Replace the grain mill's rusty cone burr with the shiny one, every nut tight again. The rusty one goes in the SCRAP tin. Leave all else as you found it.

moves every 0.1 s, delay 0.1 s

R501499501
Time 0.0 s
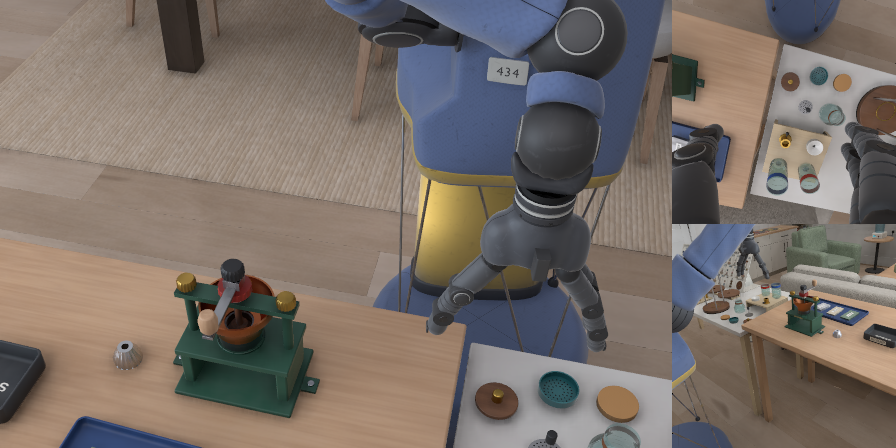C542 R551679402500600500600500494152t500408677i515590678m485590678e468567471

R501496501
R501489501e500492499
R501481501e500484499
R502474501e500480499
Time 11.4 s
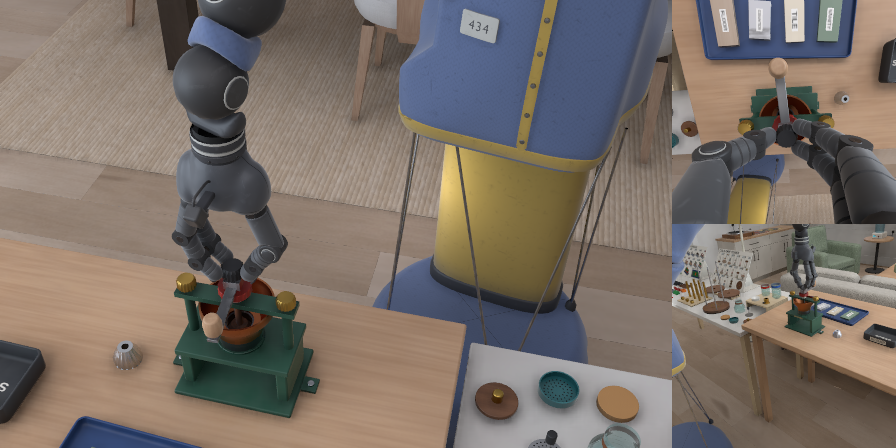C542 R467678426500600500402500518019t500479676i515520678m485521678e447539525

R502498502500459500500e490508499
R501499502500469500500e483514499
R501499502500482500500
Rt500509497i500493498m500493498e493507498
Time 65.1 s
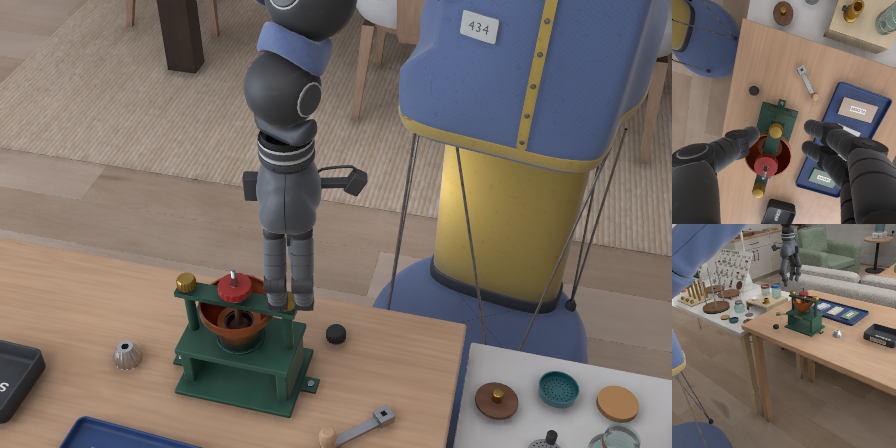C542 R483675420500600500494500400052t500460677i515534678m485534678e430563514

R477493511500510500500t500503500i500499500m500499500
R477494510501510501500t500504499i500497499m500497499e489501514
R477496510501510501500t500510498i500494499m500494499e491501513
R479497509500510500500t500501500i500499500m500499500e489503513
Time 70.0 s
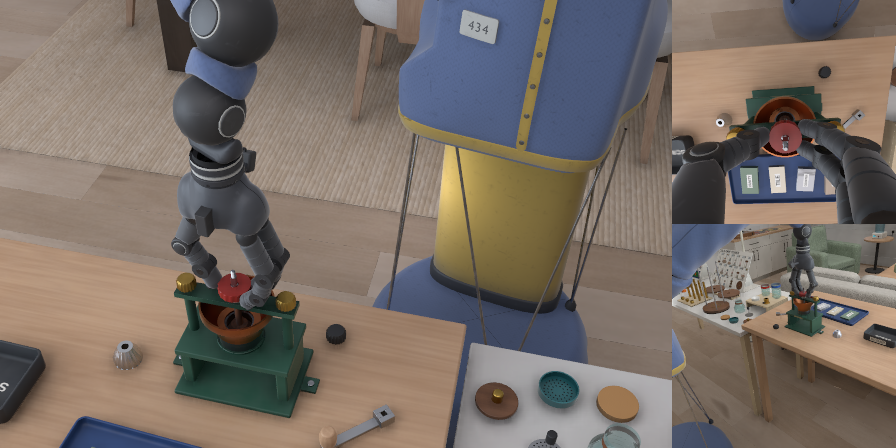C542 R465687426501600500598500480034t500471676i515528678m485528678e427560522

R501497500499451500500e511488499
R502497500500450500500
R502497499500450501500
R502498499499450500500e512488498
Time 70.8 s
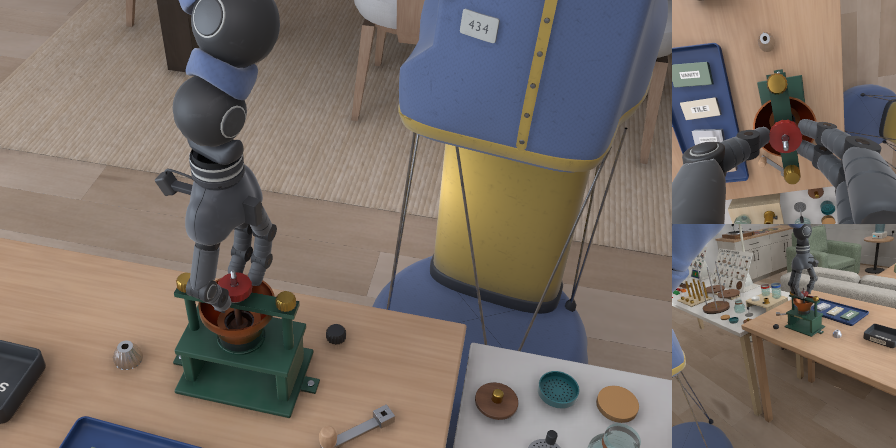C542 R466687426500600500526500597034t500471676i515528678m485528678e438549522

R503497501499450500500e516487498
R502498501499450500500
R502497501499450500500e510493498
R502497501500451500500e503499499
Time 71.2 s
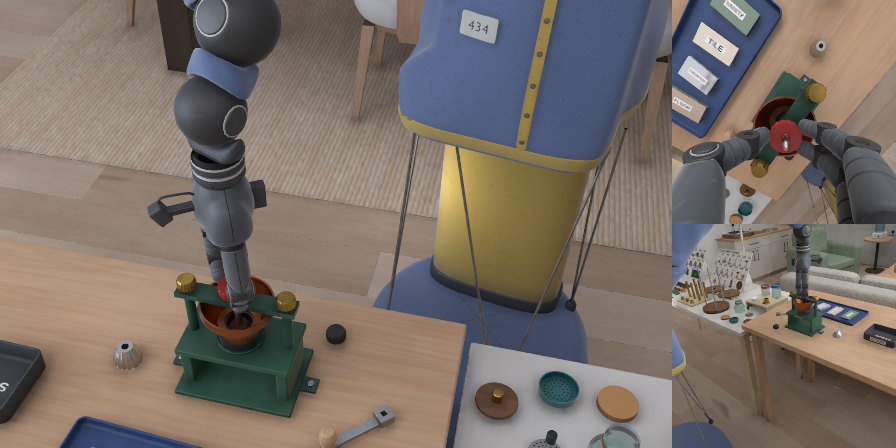C542 R466687426500600500462500592034t500471676i515528678m485528678e443544521

R502498501500452500500e499502499
R502498502500453500500e498502499
R502497502500452500500e498501500
R502497502500452499500e497502500
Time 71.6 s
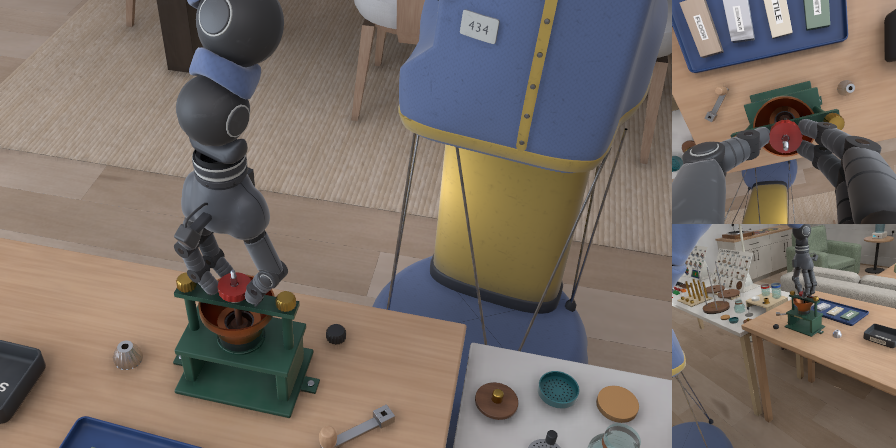C542 R466686426500600500410500544034t500471676i515528678m485528678e445543521

R502498502500453499500e496503500
R502498502500460500500e490508500
R502497501500468500500e483514500
R501498501500482500500
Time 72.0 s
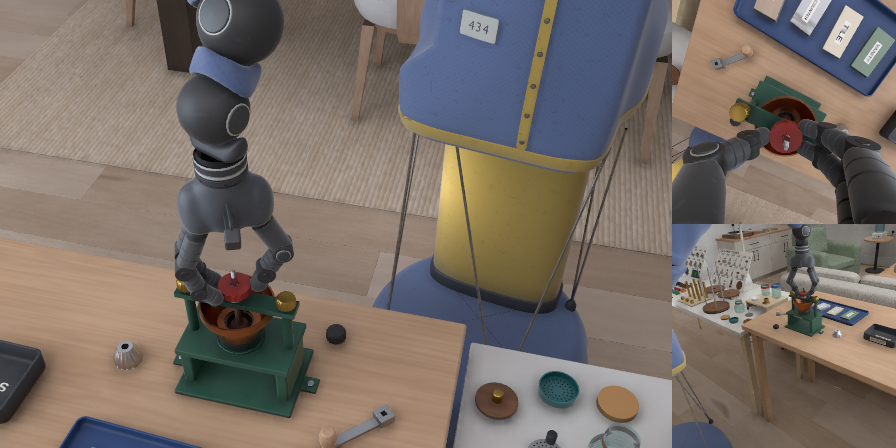C542 R466686426500600500403500478034t500471676i515528678m485528678e443544522

hold
hold
Rt500511497i500491498m500491498e491508500
Rt500504499i500496499m500497499e488512500
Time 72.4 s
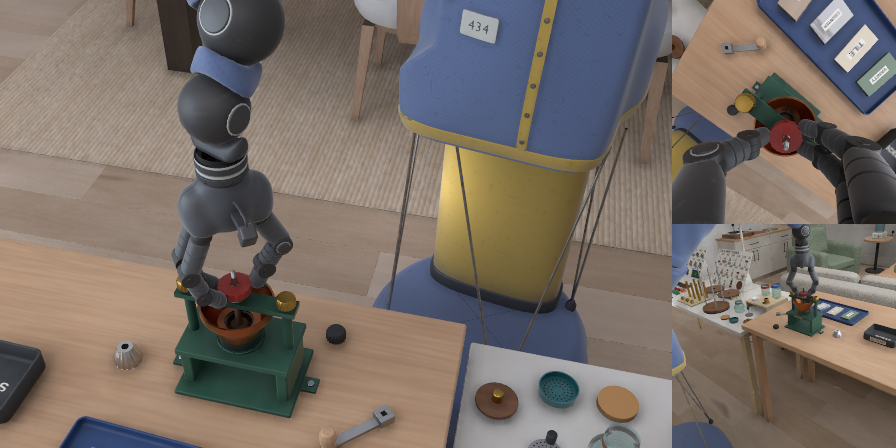C542 R466686426499600500407499462034t500471676i515528678m485528678e440546522

R502498501500501499500t500499500i500501500m500501500e486513500
R502498501500503499500t500498500i500502500m500502500e486514499
R502498500500512500500t500497500i500503500m500503500e484517498
R501498500500523500500
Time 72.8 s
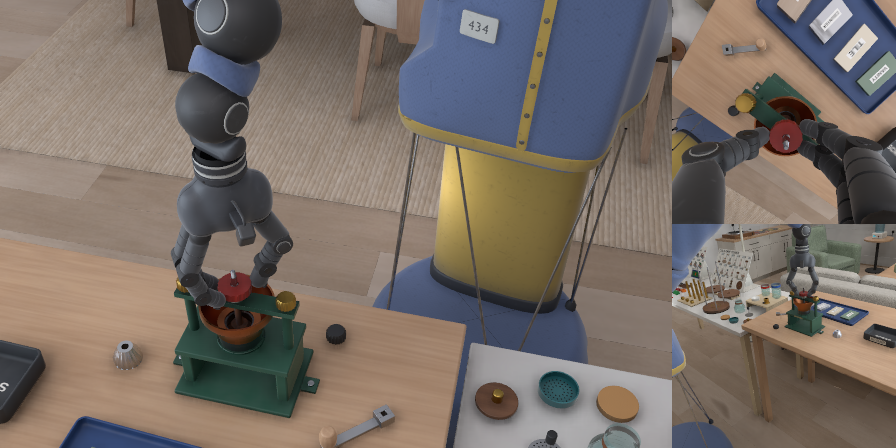C542 R467686427500600500406500466038t500470676i515530678m485530678e434552523

R501499500500535500500
R502499499500545501500t500499500i500501500
R501499499501549501500t500499500m500501500
R501499500501549500500e490514497
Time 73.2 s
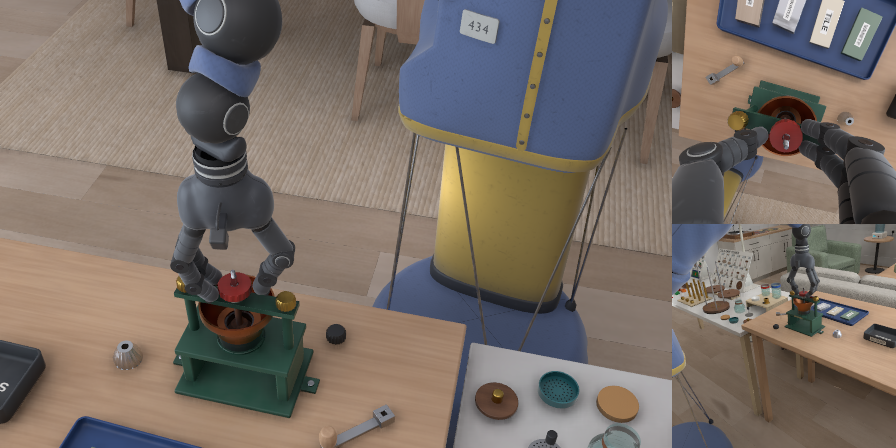C542 R467686426500600500402500522042t500467676i515532678m485532678e429558522

R501499500500549500500t500499500
R501498500500549500500
R500499500500549500500e491513497
R501499499500549501500
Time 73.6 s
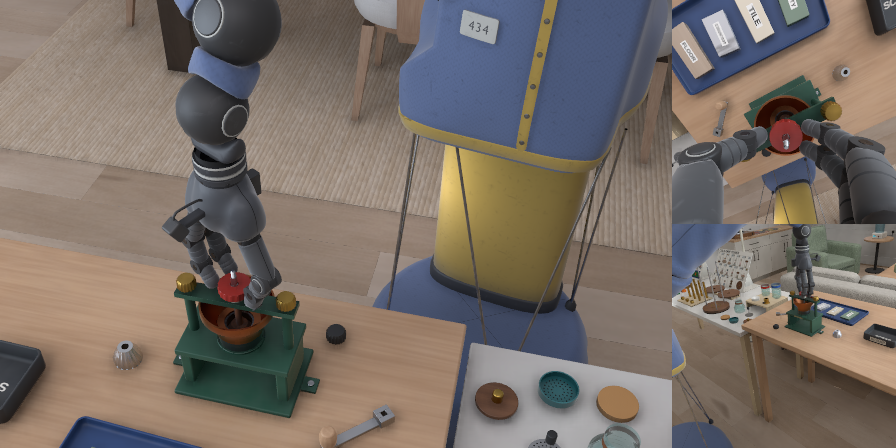C542 R466686426501600500443500582043t500466676i515532678m485532678e425563522

R501499500500549501500
R501498500500549500500
R500498501500549500500e492513498
R500499501500549500500
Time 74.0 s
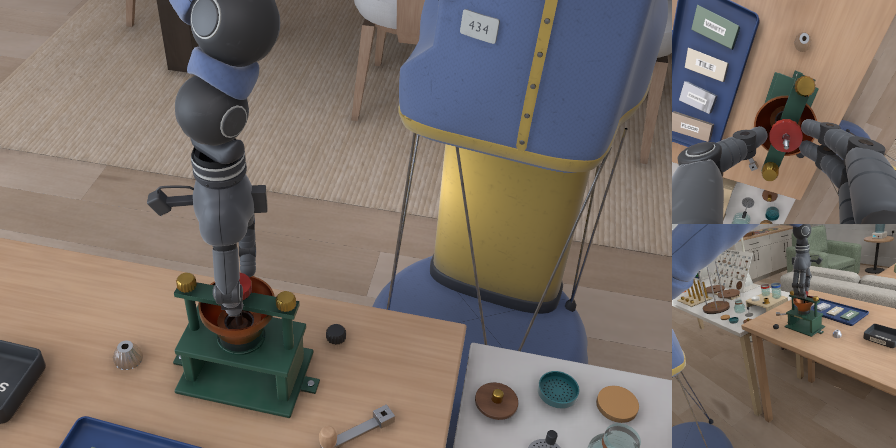C542 R466686426500600500504500600043t500466676i515532678m485532678e422567521

R501498500500548500500e493511498
R500499501501549500500
R501499501501549500500
R500499501500549501500e494512499
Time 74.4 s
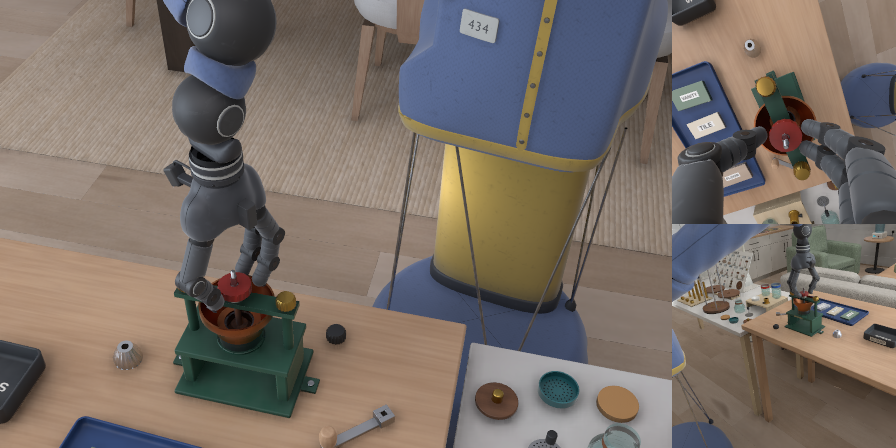C542 R466686426500600500577500564043t500466676i515532678m485532678e418573521

R501499501500549501500
R502498502500548500500e494510499
R502498501500547500500
R501499502500547500500e495510499
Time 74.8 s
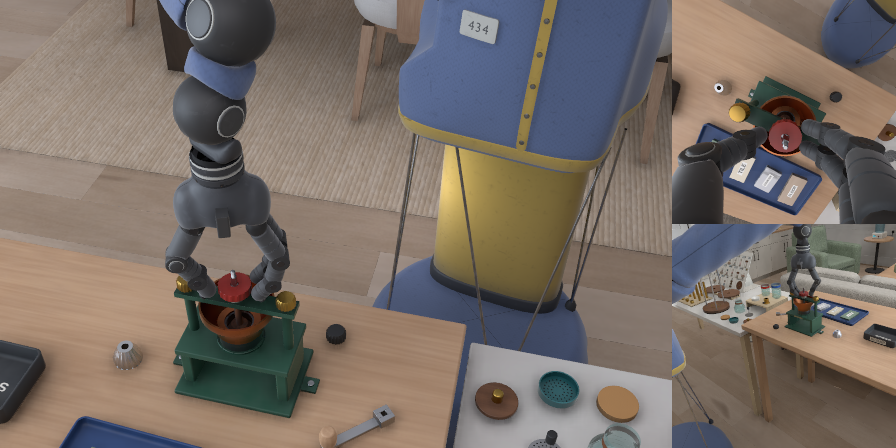C542 R465686426500600500600500506043t500466676i515532678m485532678e416576521

R501499502500547500500
R501498501500547500500
R502498501500547500500e496509498
R503499501501547500500
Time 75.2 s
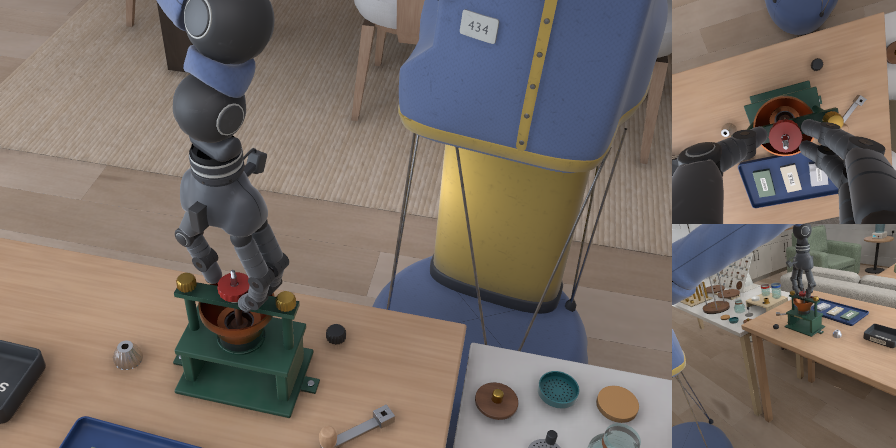C542 R465686427500600500574500432043t500466676i515532678m485532678e414581520

R503499501500546500500
R502499501500545500500e499502500
R502499501500544500500t500505500i500495500m500495500e505488502
R503498501500537500500e507486501
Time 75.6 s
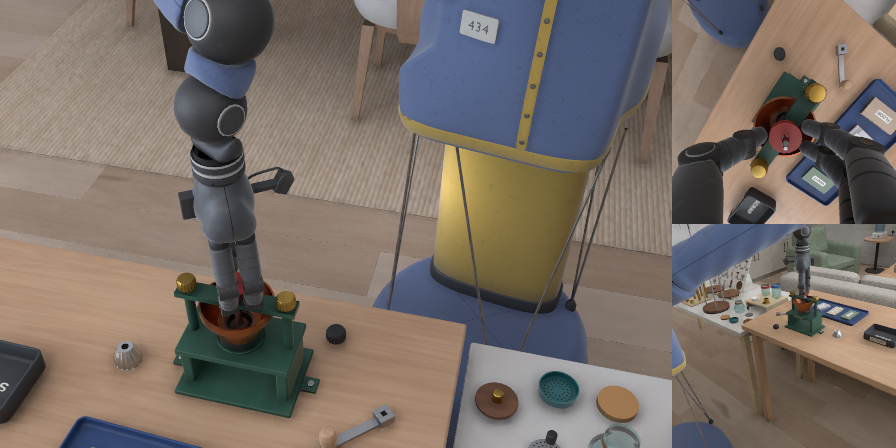C542 R466686427500600500514500401043t500466676i515532678m485532678e414580520

R502498501500527500500i500495500m500495500
R501498500500515500500t500501500i500499500m500499500
R500499500500503500500t500505498i500495498m500494498
R501498501500488500500t500511496i500492497m500490497
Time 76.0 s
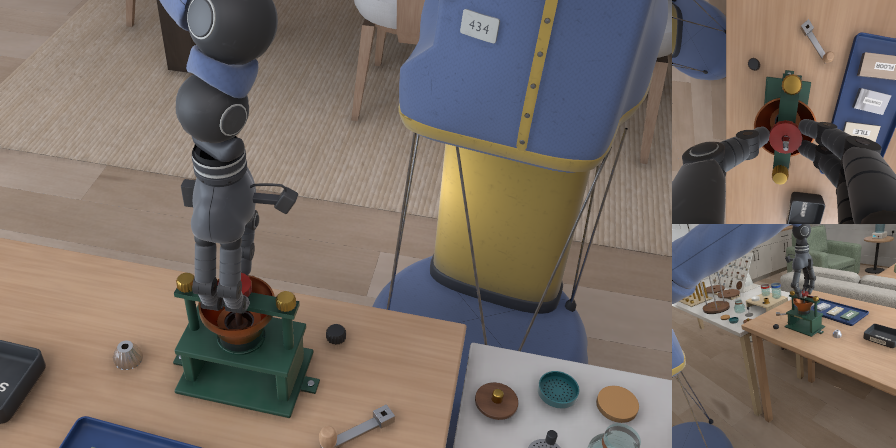C542 R466686427500600500480500402037t500470677i515528678m485530679e415579520

R501498501500475500500t500514496i500489497m500488497e502496501
R500498501500464500500t500513496m500489497
R500498500499456500500t500514496i500489497m500489497e503493502
R500498500499453500500
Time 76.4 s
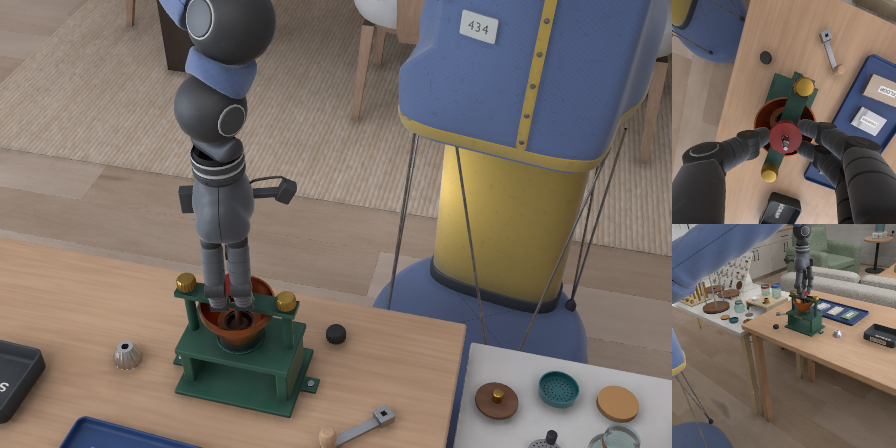C542 R466686427500600500521500402034t500471676i515527678m485528678e416576521

R500498500500452500500e505492500
R501498500500451500500
R501498499500452501500e506491500
R501498499500452500500
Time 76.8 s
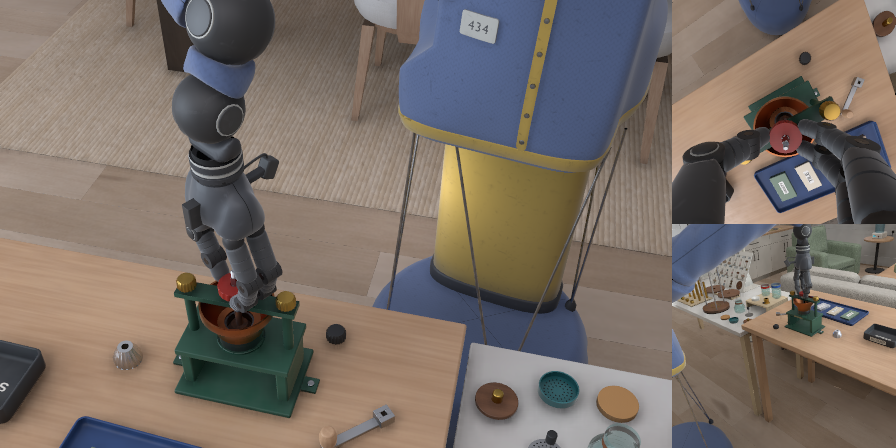C542 R465686427500600500575500434033t500472676i515527678m485528678e418573521

R501498499500452500500e506491500
R501498499499452500500
R502498499499452500500e506490500
R502498499500452500500
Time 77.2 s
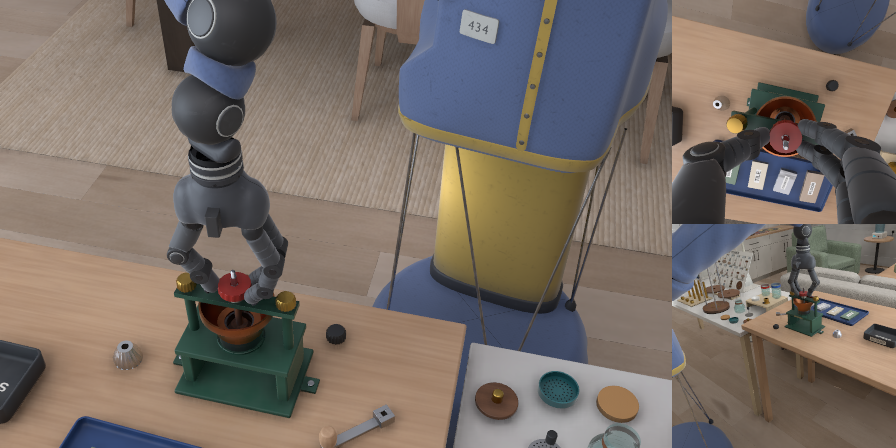C542 R465686426500600500600500500033t500472676i515527678m485528678e421569522

R502498499500452500500e508490499
R502498499500452500500
R502498500499452500500e508490500
R503498500499451500500
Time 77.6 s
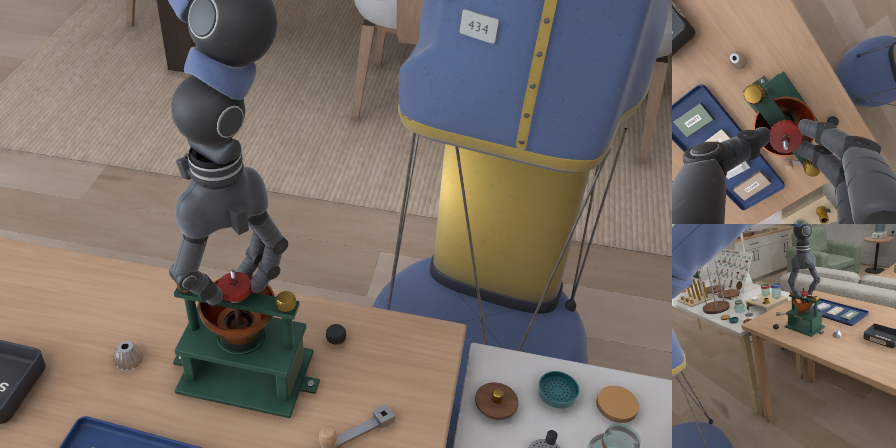C542 R465686426500600500569500572033t500472676i515527678m485528678e425562522

R503498500500450500500
R503498500500450500500e510489499
R503498500500450500500
R503498501500450500500e511488500
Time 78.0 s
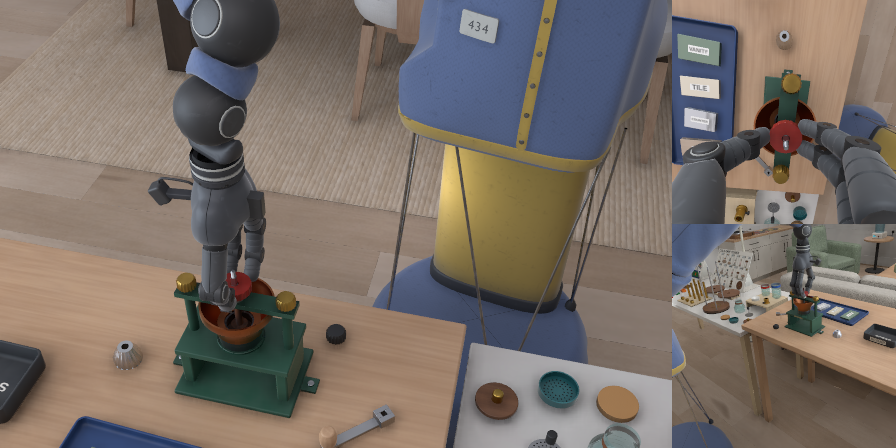C542 R466686426500600500501500600033t500472676i515527678m485528678e430557521

R503498501500450500500
R503498501500449500500e511488500
R503498502500450499500
R503498502500450499500e512489500
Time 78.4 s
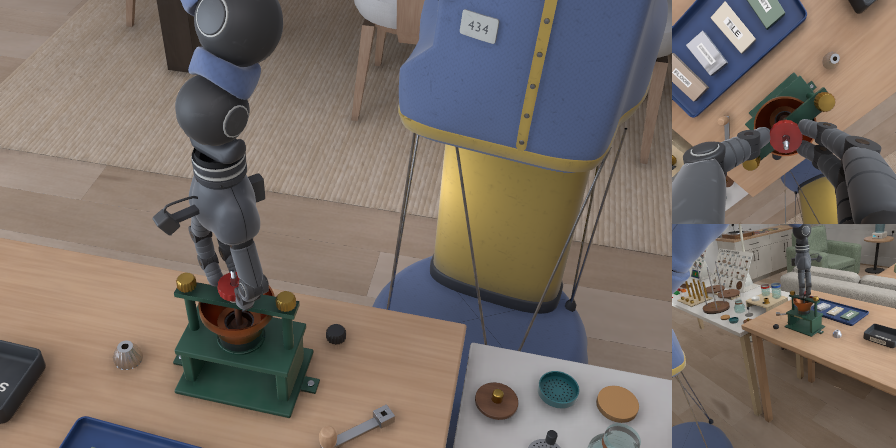C542 R466686426500600500432500573033t500472676i515528678m485528678e435551522

R502498502499450500500
R502498502499450500500
R502498502500450500500e514488498
R501498502500452500500
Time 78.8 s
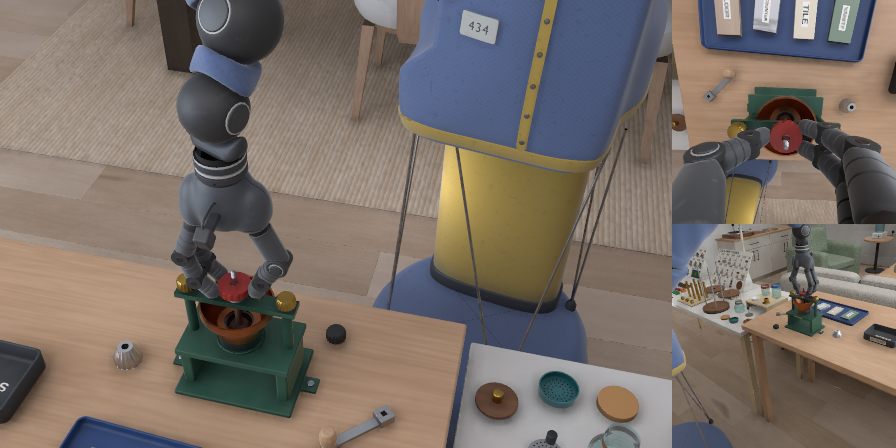C542 R466686426500600500401500517033t500472676i515528678m485528678e440547522

R501498502500460500500e498502499
R501498502500471500500e485513500
R501498501500485500500
R501498501
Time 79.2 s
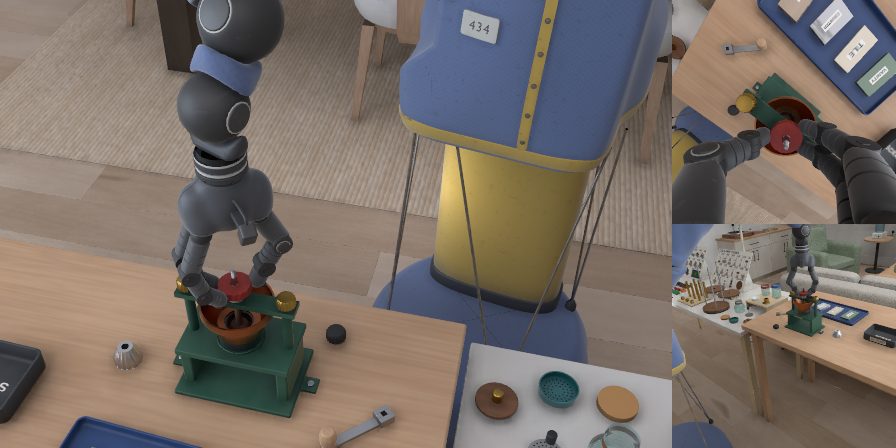C542 R466686426500600500409500458033t500472676i515528678m485528678e441546522

hold
hold
Rt500509497i500492498m500492498e492508499
Rt500503499i500498499m500498499e488511499
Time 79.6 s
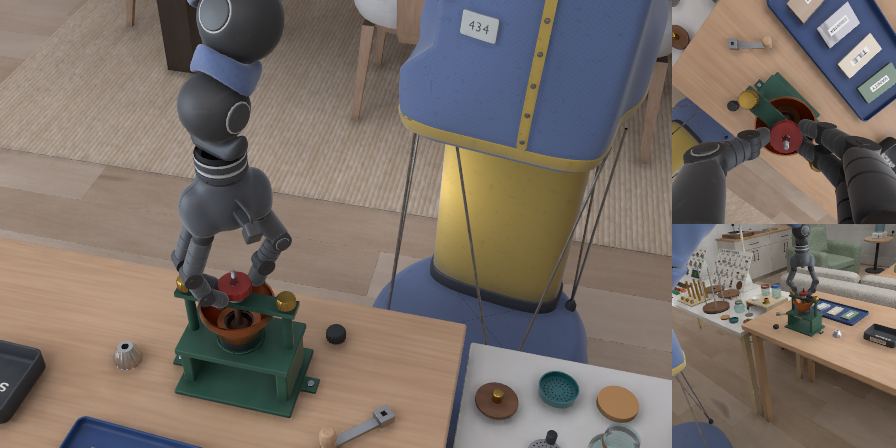C542 R466686426500600500411500455033t500472676i515528678m485528678e439547522

Rt500499500i500501500m500501500e489511499
R502498501500503500500t500498500i500503500m500502500e488513498
R502499501500512500500t500497500i500503500m500503500e484517498
R501499500500524500500
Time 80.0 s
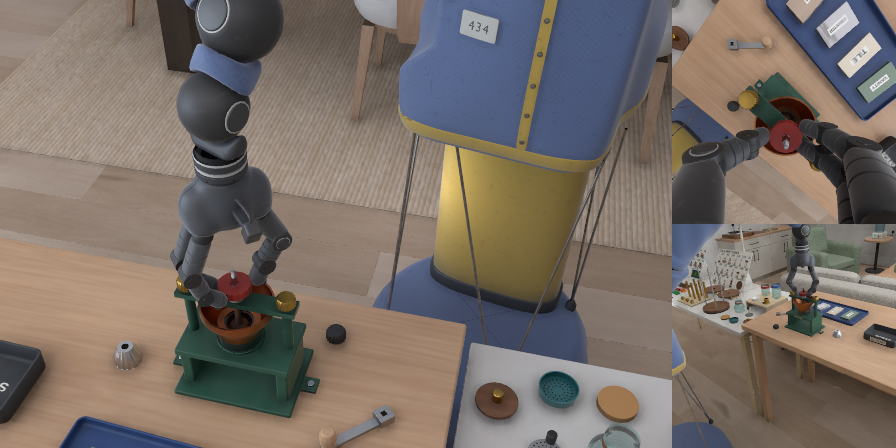C542 R466686426500600500410500456037t500470676i515530678m485530678e436550523

R501499500500536500500i500502500m500502500
R502498499500545500500t500499500i500501500m500501500
R502498499500549500500t500499500
R501499499501550500500t500499500e491514496
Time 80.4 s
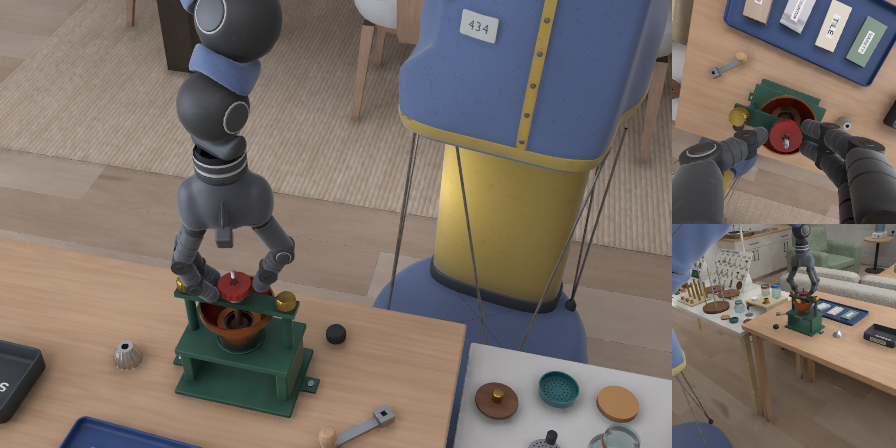C542 R467686426500600499400500505042t500468676i515532678m485532678e430556523

R501499499501550500500t500499500
R501499500500550501500
R500499501500550501500e490514498
R501498500500549500500
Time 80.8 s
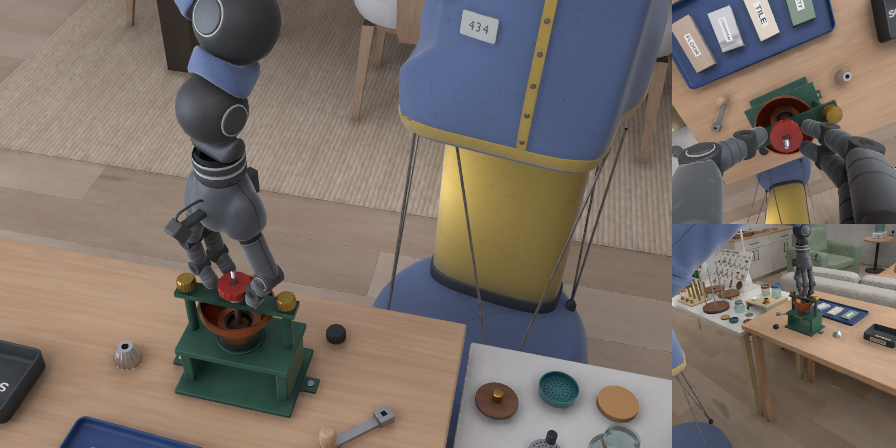C542 R466686426500600500438500579043t500467676i515532678m485532678e425563522

R501499500500549500500e492513497
R500499500500550500500
R501498500500550500500
R500499501501549500500e493512497
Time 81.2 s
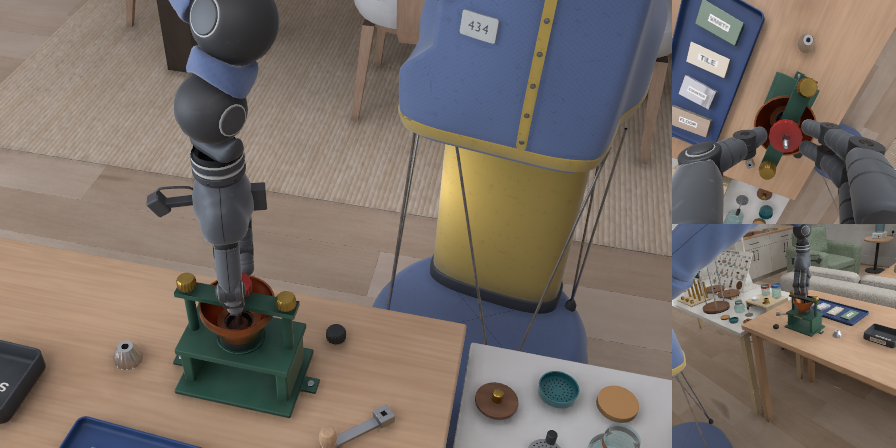C542 R466686426500600500508500600043t500466676i515532678m485532678e421569521

R500499500501548500500
R501499501500548501500
R501499501500548501500e493512499
R500498501500547500500
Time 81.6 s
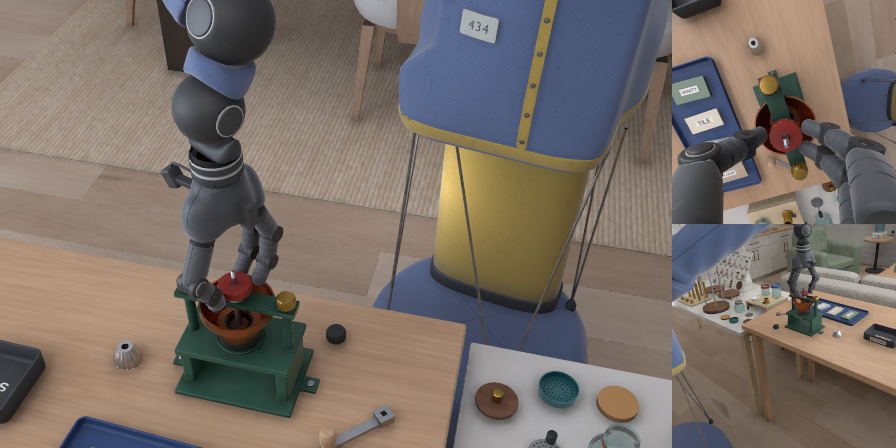C542 R466686426500600500572500569043t500466676i515532678m485532678e418573521

R501498501500548500500e494511499
R501499502500548500500
R502499501500547500500e495510498
R501499502501547500500
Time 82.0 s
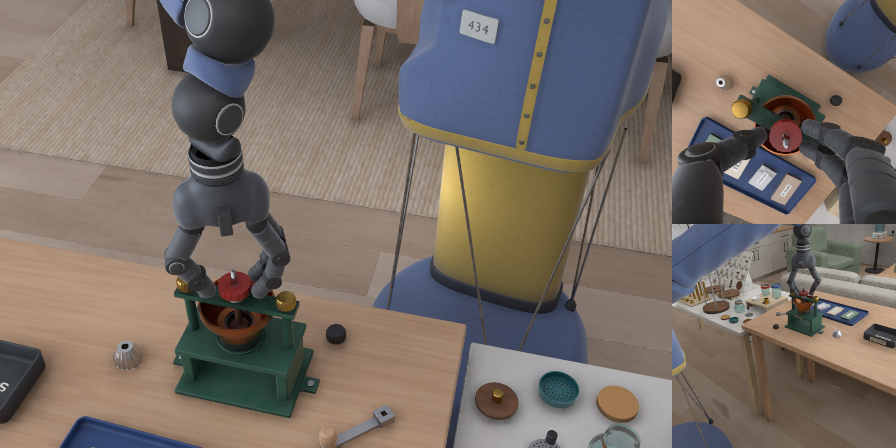C542 R465686426500600499600500504043t500466676i515532678m485532678e416577521

R502498502501548500500
R502499501500548500500e495510499
R501499501500547500500
R502499501500548500500
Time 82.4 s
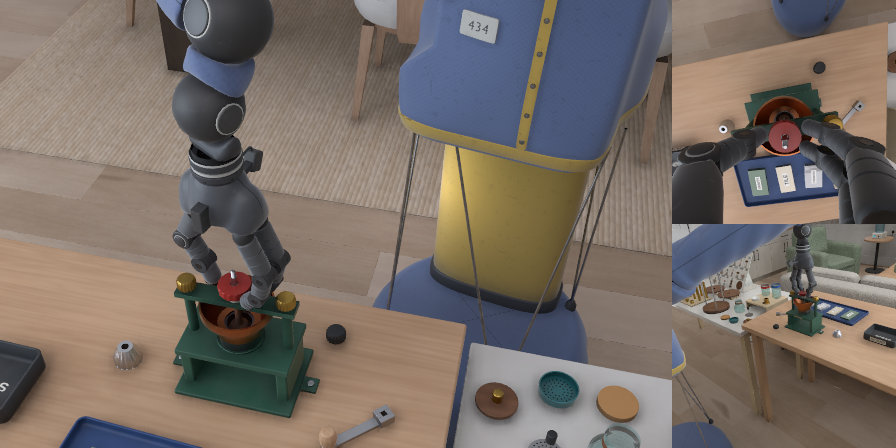C542 R465686426500600500584500445043t500466676i515532678m485532678e414580520

R502499501500547500500e496510498
R502498501501545500500e502498499
R503498501500544500500t500501500i500498500m500499500e505491500
R503498501500539501500t500504500i500495500m500495500e505489501
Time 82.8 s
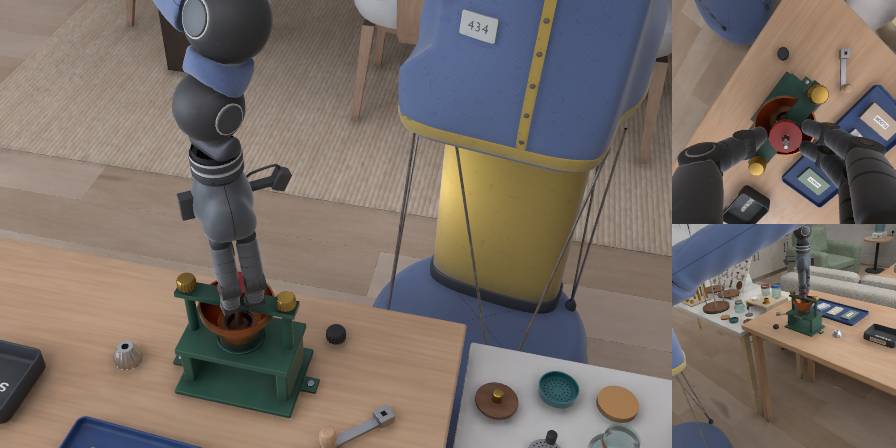C542 R466686427500600500520500402043t500466676i515532678m485532678e414580520

R502498501500532500500
R501499501500521500500t500504500i500495500m500495500e499502500
Rt500504500m500501500
R501499501500493500500t500503499i500497499m500497499
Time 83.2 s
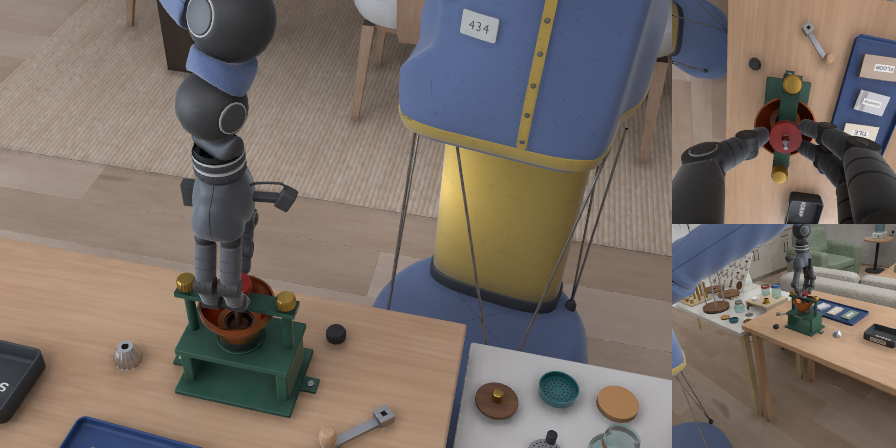C542 R466686427500600500481500402036t500470676i515528678m485529678e415579520

R501498501500481500500t500509498i500493498m500493498
R501498500500468500500t500511496i500490497m500490497e502496501
R500498500500458500500t500508498i500492498m500492498
R500498500500453500500t500511497i500490498m500491498e504492501
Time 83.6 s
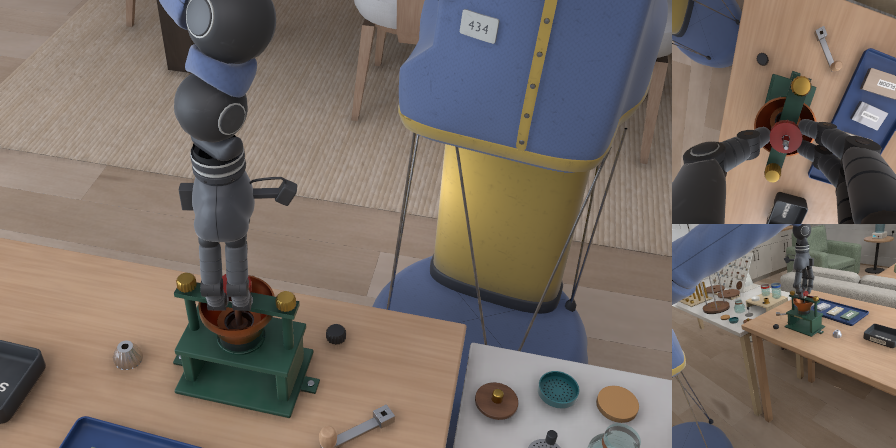C542 R466686427500600500506500400034t500471676i515528678m485528678e415578521

R500498500500452500500t500512496i500489497m500490497
R501498500499452500500t500514495i500488496m500489497e505491501
R501498499499452500500
R501498499500452500500
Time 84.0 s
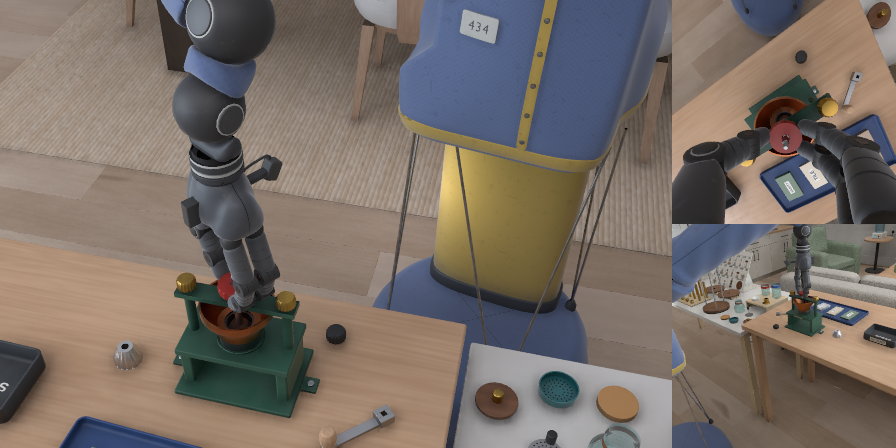C542 R465686427500600500576500435033t500472676i515527678m485528678e418573521

R501498499500452500500e506491499
R501498499499452500500
R501498499499452500500e506491501
R501498499500452500500
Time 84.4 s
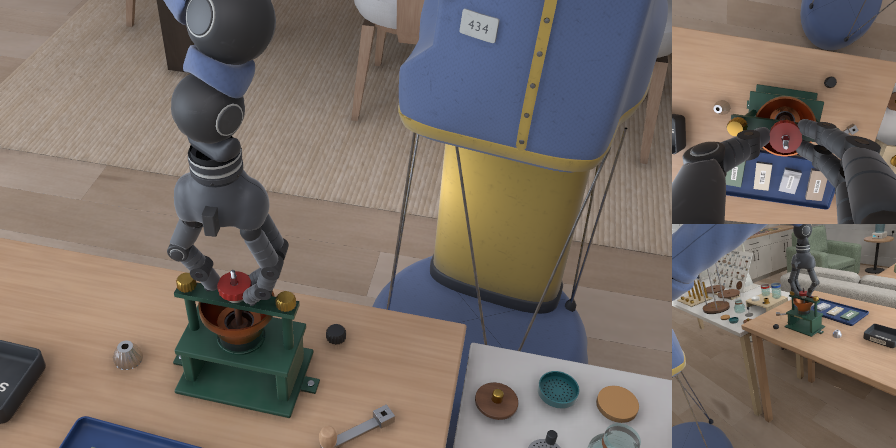C542 R465686426500600500600500501033t500472676i515527678m485527678e421568522

R502498499500452500500
R502498499499452500500e508490500
R502498500499452500500
R503498500499451500500
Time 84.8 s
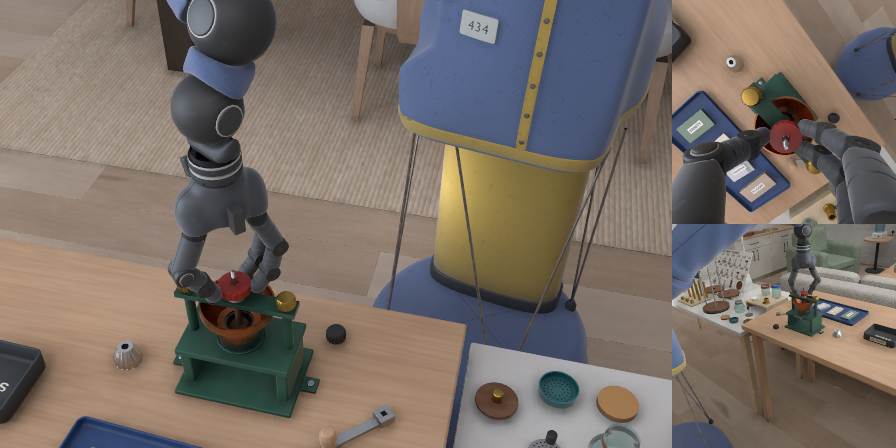C542 R465686426500600500574500568033t500472676i515527678m485528678e424563522

R503498500500451500500e509489498
R503498500500450500500
R503498500500450500500e511488499
R503498501499450500500
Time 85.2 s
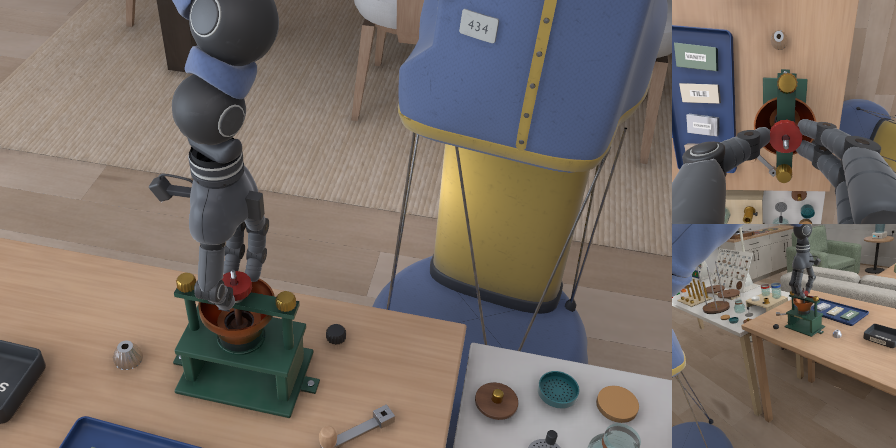C542 R466686426500600500518500598033t500472676i515527678m485528678e428559522

R503498501499450500500e511488500
R503498501500450500500
R503498501500450500500
R503498502500450500500e511489500
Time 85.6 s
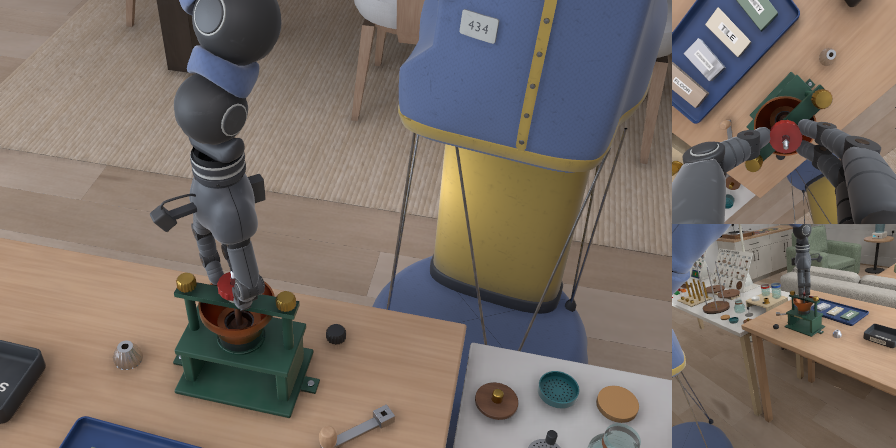C542 R466686426500600500438500579033t500472676i515527678m485528678e434552522

R502498502499450500500
R502498502500450500500e513488500
R502498502500450500500
R502498502500450499500
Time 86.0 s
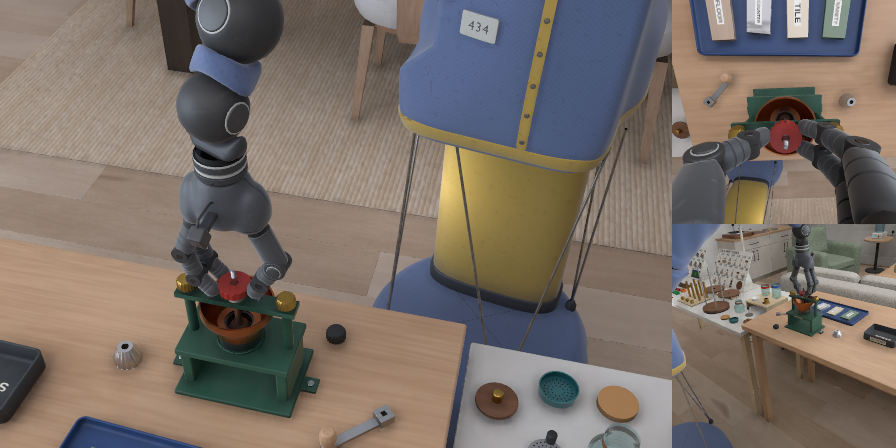C542 R466686426500600500403500524033t500472676i515527678m485528678e439548522

R501498502500456499500e503497500
R501498502500466500500e491507500
R501498502500479500500e487511500
hold
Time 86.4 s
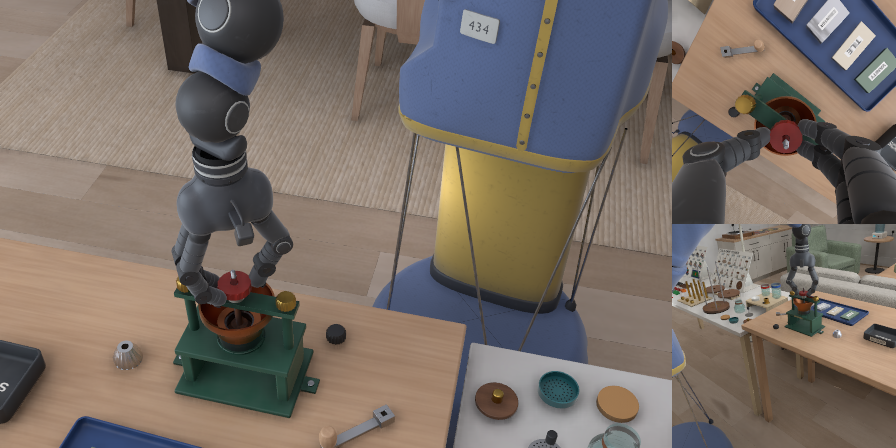C542 R466686426500600500409500458033t500472676i515527678m485528678e439547523

hold
R502498501t500512496i500489497m500490497e494507498
Rt500505499i500495499m500495499e490510499
R501498501500501500500t500499500i500501500m500501500e488511499
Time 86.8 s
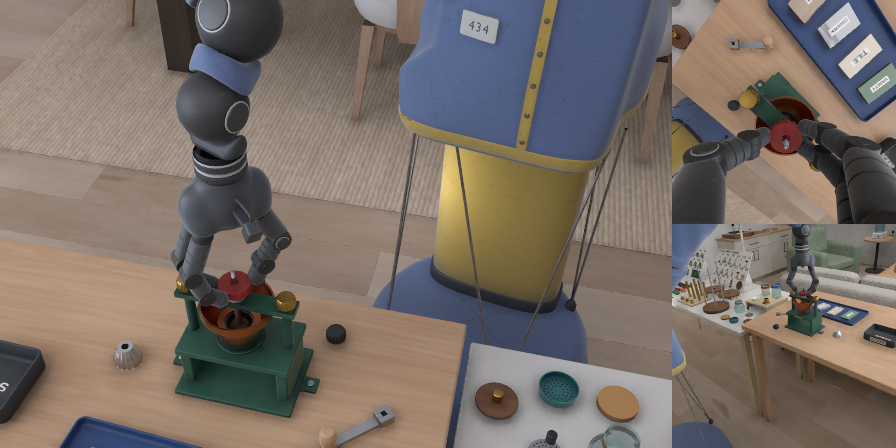C542 R466686426500600500411500454033t500472676i515527678m485528678e438549523

R502498501500503500500t500498500i500502500m500502500e487513498
R502499501500513500500t500497500i500503500m500503500e484518498
R501499500500525500500
R501499500500537500500
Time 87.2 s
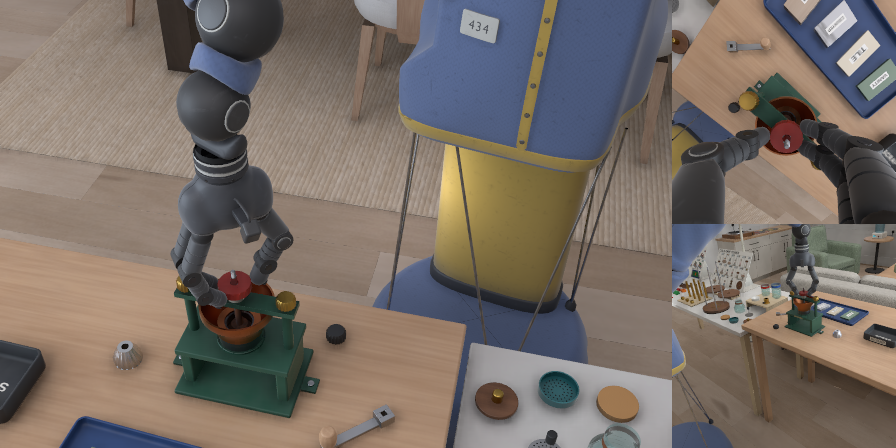C542 R467686426500600500408500462038t500470676i515530678m485531678e433552523

R502498499500545500500
R502498499500549500500i500501500m500501500
R501499499501550500500t500499500e491513496
R501499500501550500500i500501500
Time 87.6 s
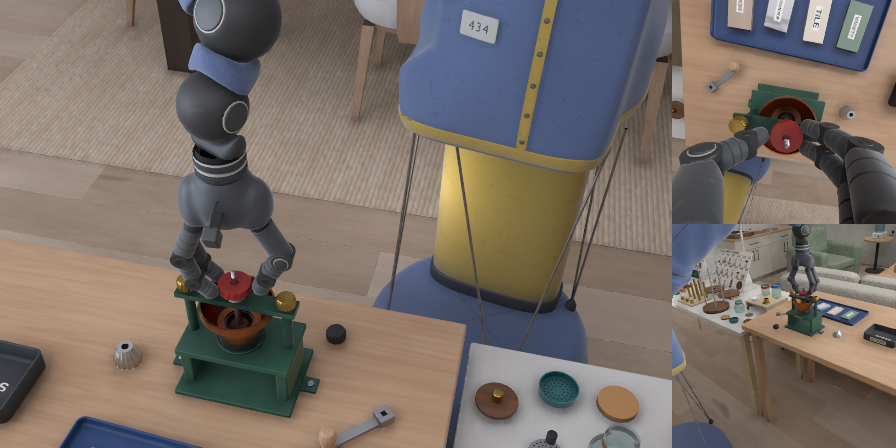C542 R467685426500600500406501533041t500468676i515531678m485532678e427560522

R501499500500550501500t500499500
R501499500500550501500t500499500e491514498
R500499500500550500500
R501498500500549500500
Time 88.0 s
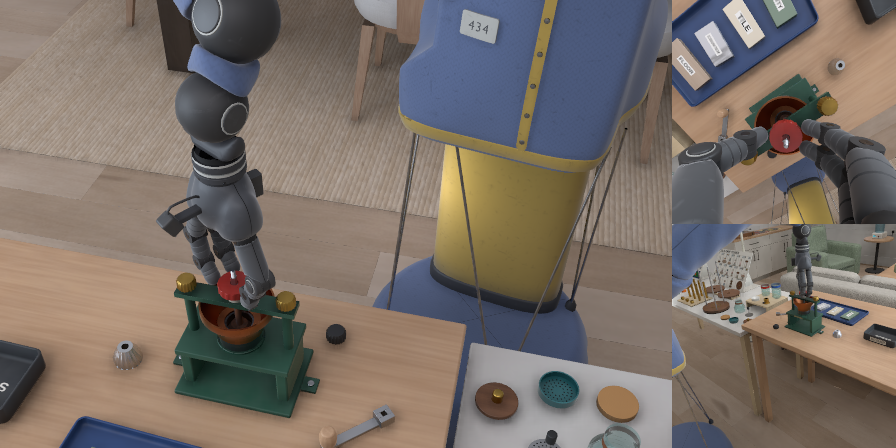C542 R466686426500600500454500589042t500467676i515532678m485532678e423565522

R500498500500549500500t500499500e492512497
R500499500501549500500
R501499500500548500500
R501499501500547501500e494512498
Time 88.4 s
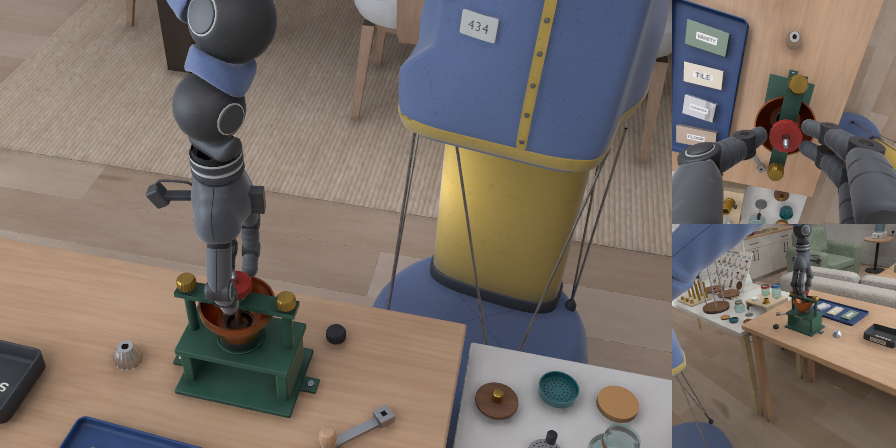C542 R466685426501600500517500599043t500466676i515532678m485532678e421569521

R500499501500548501500
R500498501501548500500e494511498
R501498501500548500500
R501499502500548500500e494511498
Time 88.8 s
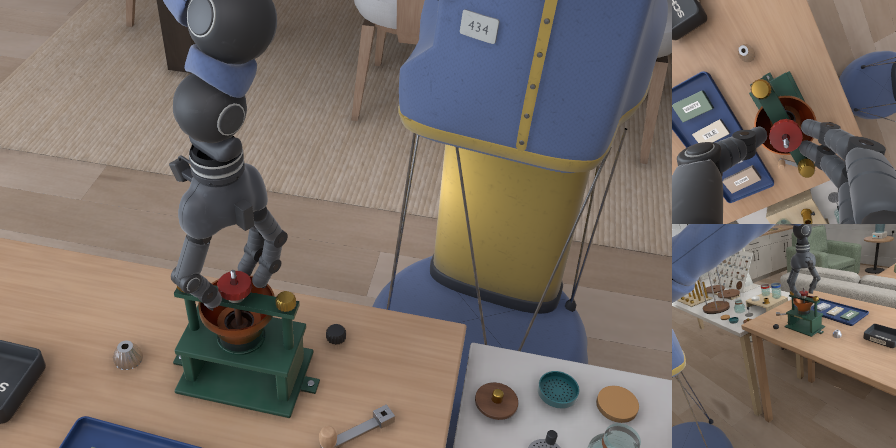C542 R465685426500600500577500563043t500466676i515532678m485532678e418573521

R501499502500548500500
R501498501500548500500
R502499501500547500500e496510498
R502499501501547500500
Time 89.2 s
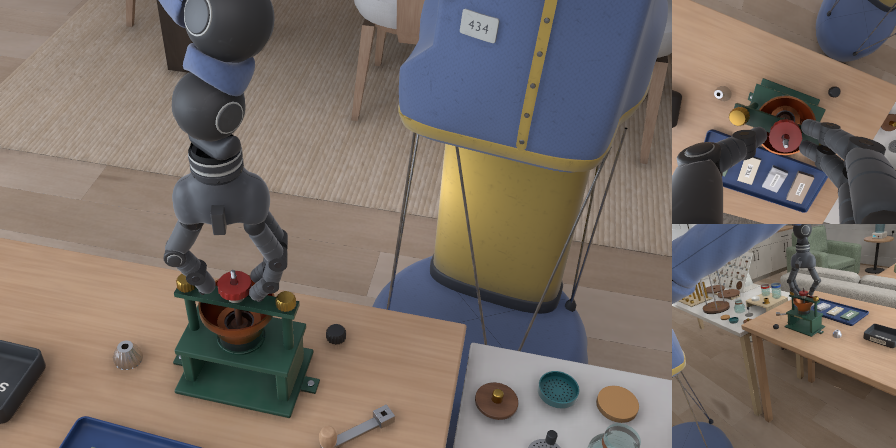C542 R465685426500600500600500496043t500466676i515532678m485532678e415578521

R502498502501548500500
R501499502500548500500e495510499
R502499501500547500500
R503498501500547500500e498504499
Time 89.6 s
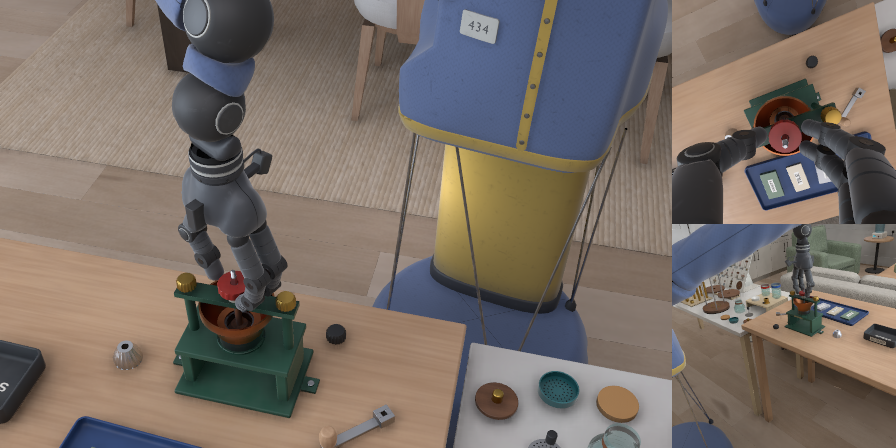C542 R465686427500600500566500425043t500466676i515532678m485532678e413582520

R502499501500546500500e503493501
R502498501500545500500i500499500m500499500
R503498501500540500500t500504500i500495500m500495500e502497500
R502500501500533500500
